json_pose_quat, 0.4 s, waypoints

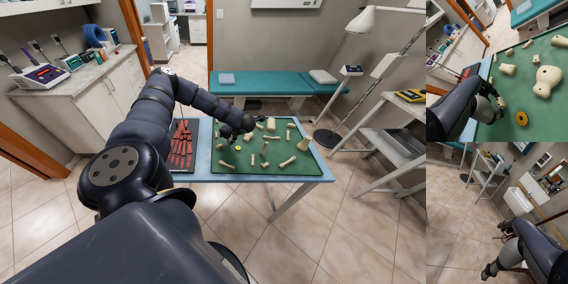R 384 -492 285, 0 0 -100, 99 -17 0, 96, tips 15 -12 123, 21 106 124, 4 106 125, -13 107 122, -28 104 102. L 491 398 49, 0 -1 -100, -19 -98 0, 12, tips 15 -29 124, 15 -68 125, 6 -44 66, -10 -40 60, -20 -39 56. Base. Head 51 48. Camera 100 61 591, 43 52 -74, 77 -63 0
{"right": {"position": [0.384, -0.492, 0.285], "rotation": [0.001, -0.765, -0.644, -0.002], "gripper": 0.096, "thumb": [0.015, -0.012, 0.123], "index": [0.021, 0.106, 0.124], "middle": [0.004, 0.106, 0.125], "ring": [-0.013, 0.107, 0.122], "little": [-0.028, 0.104, 0.102]}, "left": {"position": [0.491, 0.398, 0.049], "rotation": [0.003, 0.995, -0.095, 0.002], "gripper": 0.012, "thumb": [0.015, -0.029, 0.124], "index": [0.015, -0.068, 0.125], "middle": [0.006, -0.044, 0.066], "ring": [-0.010, -0.040, 0.060], "little": [-0.020, -0.039, 0.056]}, "base": [0.000, 0.000, 0.000], "head": [0.884, 0.831]}

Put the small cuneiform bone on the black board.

{"right": {"rotation": [0.001, -0.764, -0.645, -0.002]}, "left": {"position": [0.468, 0.425, 0.072], "rotation": [0.003, 0.992, -0.128, 0.002], "gripper": 0.000, "thumb": [0.016, -0.035, 0.123], "index": [0.016, -0.061, 0.123], "ring": [-0.010, -0.040, 0.059]}, "head": [0.882, 0.831]}
